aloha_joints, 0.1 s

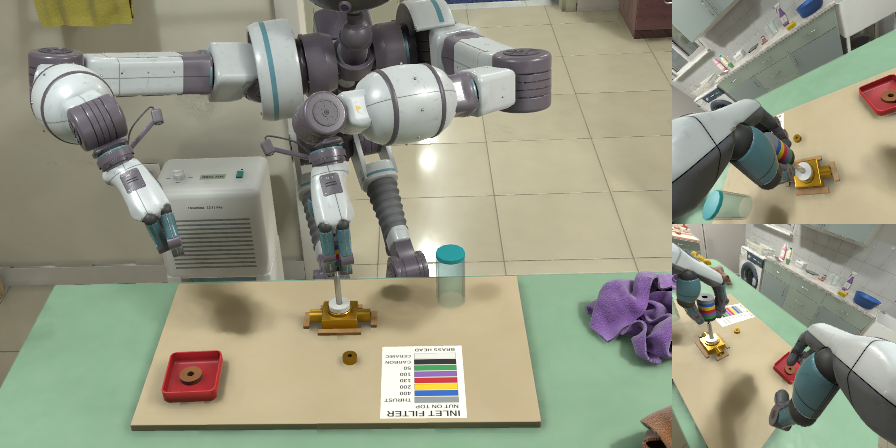R joints 1 105 47 98 110 -59 12, 734 -469 201, -3 23 -97, 98 18 1, 30, tips 24 24 133, 25 93 135, 8 54 93. L joints 138 8 -87 86 65 -89 79, 805 -194 158, 1 1 -100, -100 -3 -1, 29, tips 21 -33 153, 33 -82 154, 9 -84 154. Torso joints 273. Camera 2145 -396 1103, -83 13 -54, 20 98 -8
[2.416, 0.145, -1.520, 1.509, 1.126, -1.555, 1.385, 0.25, 0.021, -0.033, 0.153, 0.033, -0.082, 0.154, 0.009, -0.084, 0.154, 0.022, 1.837, 0.812, 1.705, 1.915, -1.036, 0.205, 0.25, 0.024, 0.024, 0.133, 0.025, 0.093, 0.135, 0.008, 0.054, 0.093, 0.273]

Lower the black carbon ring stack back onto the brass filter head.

[2.412, 0.146, -1.522, 1.513, 1.122, -1.554, 1.388, 0.12, 0.021, -0.048, 0.150, 0.033, -0.077, 0.154, 0.010, -0.076, 0.151, 0.022, 1.836, 0.812, 1.705, 1.915, -1.036, 0.204, 0.25, 0.024, 0.024, 0.133, 0.025, 0.093, 0.135, 0.008, 0.054, 0.092, 0.273]
